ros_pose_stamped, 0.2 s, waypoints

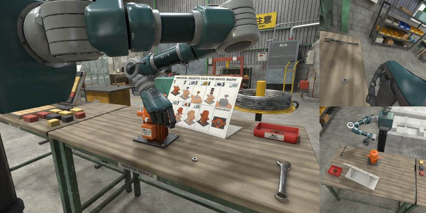R 319 -211 986, 18 -11 -98, -54 -84 -1, 5, tips 18 32 106, 18 60 108, 6 45 63, -10 43 56, -22 42 51. Base. Camera -159 -489 1190, 82 53 -23, 53 -85 -4
pose: {position: {x: 0.3191, y: -0.2105, z: 0.9857}, orientation: {x: 0.953, y: -0.282, z: 0.105, w: 0.029}}
gripper: {position: 0.0052}
thumb: {thumb_x: 0.0177, thumb_y: 0.0324, thumb_z: 0.1062}
index: {index_x: 0.0182, index_y: 0.0603, index_z: 0.1078}
middle: {middle_x: 0.0065, middle_y: 0.0449, middle_z: 0.0629}
ring: {ring_x: -0.0101, ring_y: 0.0431, ring_z: 0.0559}
little: {little_x: -0.0218, little_y: 0.0415, little_z: 0.0514}
base: {forward: 0.0000, left: 0.0000, turn_left: 0.000}

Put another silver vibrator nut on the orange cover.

pose: {position: {x: 0.3309, y: -0.1304, z: 1.0484}, orientation: {x: 0.911, y: -0.398, z: 0.099, w: 0.041}}
gripper: {position: 0.0000}
thumb: {thumb_x: 0.0176, thumb_y: 0.0346, thumb_z: 0.1045}
index: {index_x: 0.0182, index_y: 0.0560, index_z: 0.1053}
middle: {middle_x: 0.0065, middle_y: 0.0442, middle_z: 0.0627}
ring: {ring_x: -0.0102, ring_y: 0.0434, ring_z: 0.0557}
little: {little_x: -0.0211, little_y: 0.0408, little_z: 0.0516}
base: {forward: 0.0001, left: 0.0004, turn_left: 0.001}
